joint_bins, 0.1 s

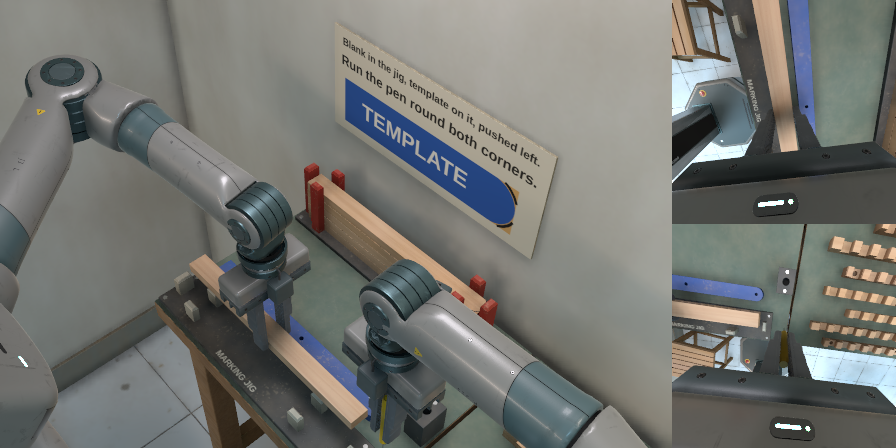R joints 95 26 -88 119 -82 91 -87, 480 -58 935, -3 1 -100, 0 -100 -1, 12. L joints 98 45 -103 126 90 -81 -9, 489 199 871, 1 0 -100, 100 0 1, 33. Torso joints 631. Base. Camera 86 -416 1861, 46 52 -72, 75 -66 -1

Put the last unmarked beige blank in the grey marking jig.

128 128 128 128 128 128 128 1 128 129 128 131 127 128 131 0 128 128 128 128
